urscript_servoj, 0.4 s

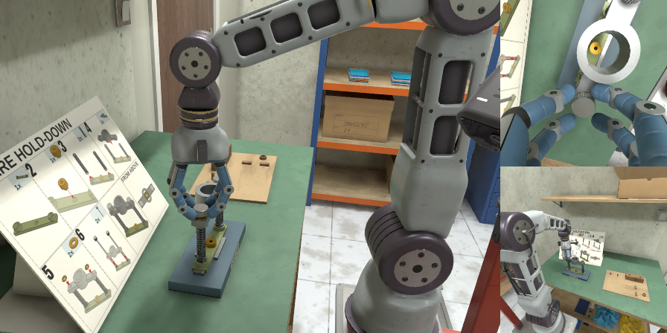R joints -9 -5 117 0 68 168, 681 59 154, 0 0 -100, -93 -37 0, 16, tips 19 -16 147, 18 16 147, -18 16 146, -18 -16 147. Torso joints 245. Base. Camera 491 690 533, 15 -90 -42, -98 -18 3
servoj([-0.1629, -0.0827, 2.0452, -0.0010, 1.1817, 2.9244])
rq_move(222)
set_thumb([0.019, -0.016, 0.147])
set_index([0.018, 0.016, 0.147])
set_middle([-0.018, 0.016, 0.146])
set_ring([-0.018, -0.016, 0.147])
set_torso([0.245])
set_base([0.000, 0.000, 0.0000])

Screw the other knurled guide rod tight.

servoj([-0.1635, -0.0895, 2.0230, -0.0019, 1.2110, 2.6244])
set_base([0.000, 0.000, -0.0003])
